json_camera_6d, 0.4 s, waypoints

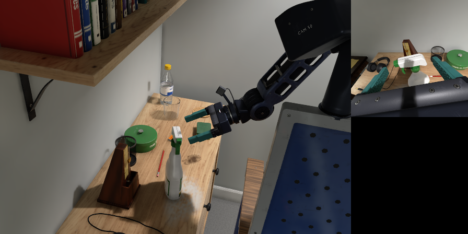R 48 38 1053, -93 34 15, -6 -54 84, 110. Camera 871, 6 -84 -53
{"arm": {"position": [0.048, 0.038, 1.053], "rotation": [-0.370, -0.771, -0.519, -0.064, -0.536, 0.842], "gripper": 0.110}}

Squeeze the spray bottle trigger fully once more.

{"arm": {"position": [0.076, -0.025, 1.015], "rotation": [-0.372, -0.769, -0.520, -0.063, -0.538, 0.841], "gripper": 0.110}}
